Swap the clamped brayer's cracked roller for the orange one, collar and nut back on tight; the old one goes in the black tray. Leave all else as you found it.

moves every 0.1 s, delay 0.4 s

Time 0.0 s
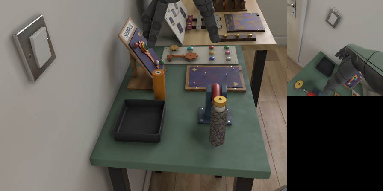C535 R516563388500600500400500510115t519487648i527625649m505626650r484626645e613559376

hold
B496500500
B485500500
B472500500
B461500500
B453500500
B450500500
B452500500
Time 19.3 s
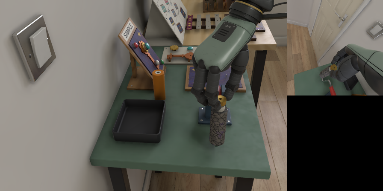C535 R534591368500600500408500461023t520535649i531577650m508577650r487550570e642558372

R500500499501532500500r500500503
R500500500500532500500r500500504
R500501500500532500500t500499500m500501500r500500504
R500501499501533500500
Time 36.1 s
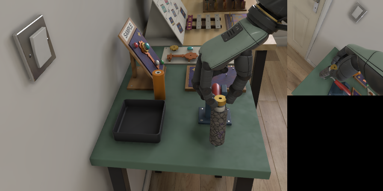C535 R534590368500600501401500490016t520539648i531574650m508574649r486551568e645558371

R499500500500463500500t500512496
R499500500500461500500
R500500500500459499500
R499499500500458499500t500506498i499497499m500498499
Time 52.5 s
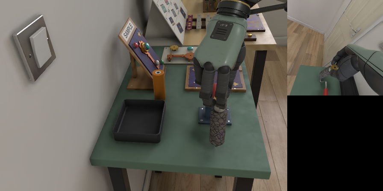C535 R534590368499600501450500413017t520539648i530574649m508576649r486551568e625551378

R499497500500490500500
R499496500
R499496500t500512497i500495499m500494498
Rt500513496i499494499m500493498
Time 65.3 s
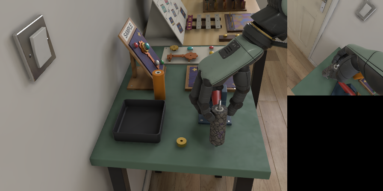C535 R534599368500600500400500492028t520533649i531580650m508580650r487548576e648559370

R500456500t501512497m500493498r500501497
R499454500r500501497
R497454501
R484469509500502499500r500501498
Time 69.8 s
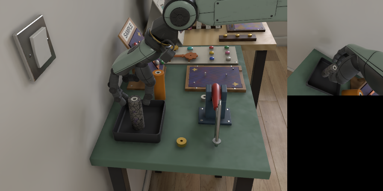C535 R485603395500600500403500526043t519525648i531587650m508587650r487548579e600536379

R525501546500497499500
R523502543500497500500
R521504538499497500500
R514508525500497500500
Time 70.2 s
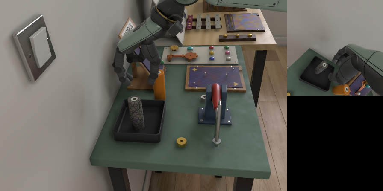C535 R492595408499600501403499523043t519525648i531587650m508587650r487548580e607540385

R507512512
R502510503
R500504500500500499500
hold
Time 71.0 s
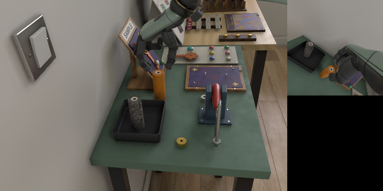C535 R502600427500600500401500517043t519525648i531587650m508587650r487548580e611542392

R500515500
R500513500
R501509500t500501500i500499500m500498500
R501505500t500505500i500496500m500495500
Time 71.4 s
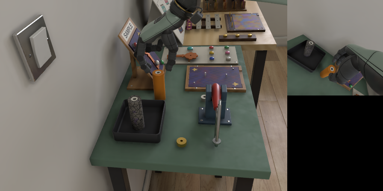C535 R502603427500600500401500517043t519525648i531587650m508587650r487548580e611541393

Rt500508500i500492500
Rt500504500i500496500m501495500
R499500500t500503500i500496500m501495500
Rt500498500i500501500m500495500
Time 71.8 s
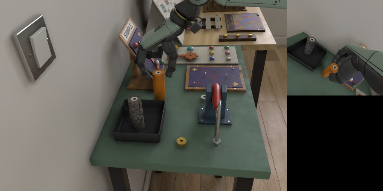C535 R502608427500600500401500517042t519525648i531587650m508587650r487548580e611541393

Rt500504499i499498499m500499499r500500499
Rt501509498i499496499m500498498r500500497
Rt501514497i499494499m500497498r500500496
R500499500t501507499i500497500m500498499
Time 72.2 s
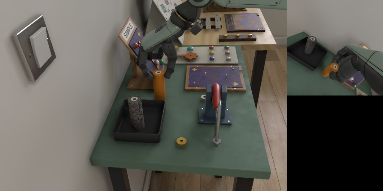C535 R502608427500600500401500517031t519531649i531581650m509580650r487548580e611541393

R500492500i500496499m500497499r500500497
R500483500r500500497
R501470499t501507498m499496499r500500497
R502458497t501509498r500501497
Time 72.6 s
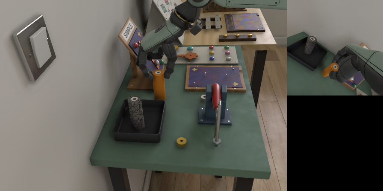C535 R502608427500600500401500517028t520533648i531580650m508581649r487548576e611541393

R505452490t501510498i499495499m500495499r500501497
R509453482t501511498i499494499r500501497
R514461473r500501497
R518468465t501512497m500494498
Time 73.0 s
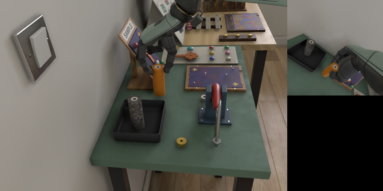C535 R502599427500600500401500517029t520533648i531580649m508580649r487548573e612542392

R521476458i499493498r500501498
R522481455r500502499
R523484454
R524484455
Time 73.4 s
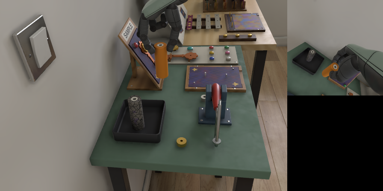C535 R507580418499600500402499517028t520533648i531580650m508580650r487550569e617546387

R523484455
R523484454
R523484454
R523485455
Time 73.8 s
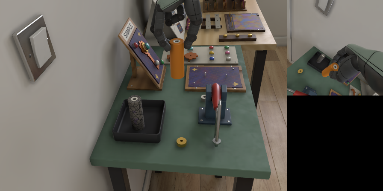C535 R517571399499600501402499517028t520533648i531580650m508580650r487552567e625551378

R520492461
R516500469
R509508482
R503512493
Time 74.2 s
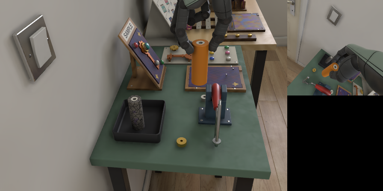C535 R528564379499600501402499517028t520533648i531580650m508580650r487552568e631554371

R500509499
R500503500
hold
hold
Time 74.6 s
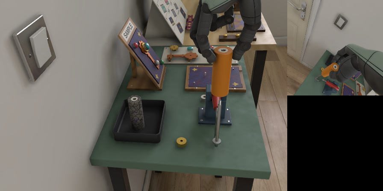C535 R534565368500600501402500517028t519533648i531579650m508580650r487552568e636556368

R501500500
R500502500
R500504500
R500505500
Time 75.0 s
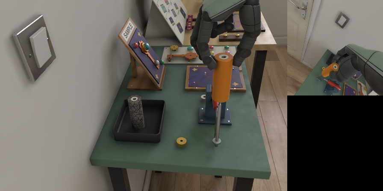C535 R534567368500600500401500517028t520533648i531579649m508580650r487552568e637556368

R500505500
R500505500
R500505500500498500500
R500505500500494501500
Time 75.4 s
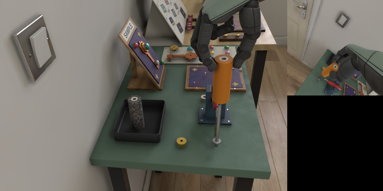C535 R534568368500600500401500517028t519533648i531579649m508580650r487552568e637556368

R500504500500490501500
R500503500500485500500
R501503500500482500500
R500503501500482500500
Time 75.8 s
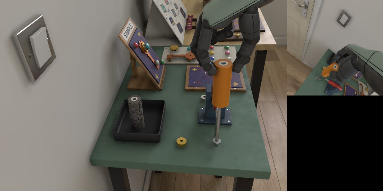C535 R534571368500600500401500513028t519533648i531579649m508580650r487552568e639557369

R500502501500487500500
R500500500499494500500
hold
hold
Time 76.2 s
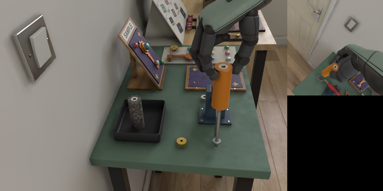C535 R534572368500600500401500487028t519533648i531579649m508580650r487552568e639557371

hold
R500506500
R500515500
R500524500
R501530500
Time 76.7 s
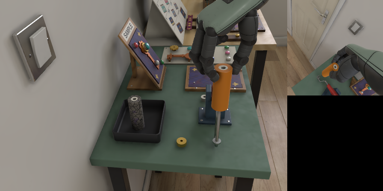C535 R534573368500600500402500482028t519533648i531579650m508580650r487552568e638556371

R501533500
R500533500
R501530500t503512498
R501526500
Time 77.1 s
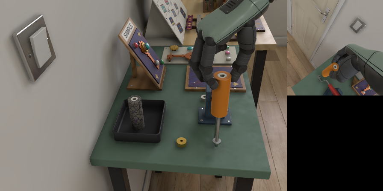C535 R534581368500600500402500482028t519533648i531579649m508580650r487552568e642557371

R500519500
R501512500t502509498i499495499m499496499
R501506500t500503499i500498500m500499500
R500503500t499500500i500501500m500501500
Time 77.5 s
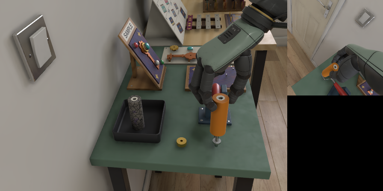C535 R534594368500600500402500482028t520533649i531579649m508580650r487552568e646558371

Rt500499500
Rt500499500m500501500
Rt500499500i500501500m500501500
Rt500497500i500503500m500503500
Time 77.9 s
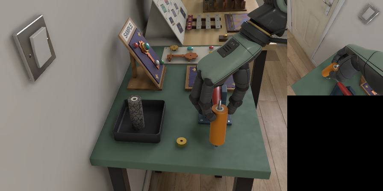C535 R534599368500600500402500482029t520532649i531580650m508580650r487552568e647558371

Rt500494500i500506500m500506500r500498503
Rt500495500m500505500r500497507
Ri500502500r500497508
R500499500r500499507
R500492500r500500505
